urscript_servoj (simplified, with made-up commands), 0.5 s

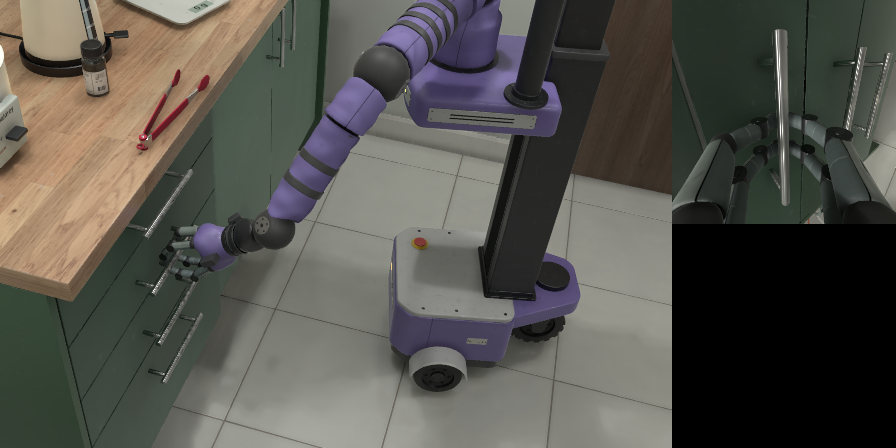R joints -62 91 -18 54 -64 40 -50, 614 434 33, 80 -19 -57, -56 13 -82, 5, tips 18 -12 146, 18 9 147, -18 9 147, -18 -10 147. Torso joints 522. Camera 320 1575 1178, -1 -74 -67, -100 -4 6
servoj([-1.0820, 1.5882, -0.3101, 0.9379, -1.1132, 0.7068, -0.8677])
rq_move(246)
set_thumb([0.018, -0.012, 0.146])
set_index([0.018, 0.009, 0.147])
set_middle([-0.018, 0.009, 0.147])
set_ring([-0.018, -0.010, 0.147])
set_torso([0.522])

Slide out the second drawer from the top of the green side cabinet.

servoj([-1.2072, 1.5403, -0.3126, 1.0778, -1.1097, 0.7307, -0.7545])
rq_move(255)
set_thumb([0.018, 0.016, 0.130])
set_index([0.018, -0.029, 0.121])
set_middle([-0.018, -0.029, 0.121])
set_ring([-0.018, 0.030, 0.119])
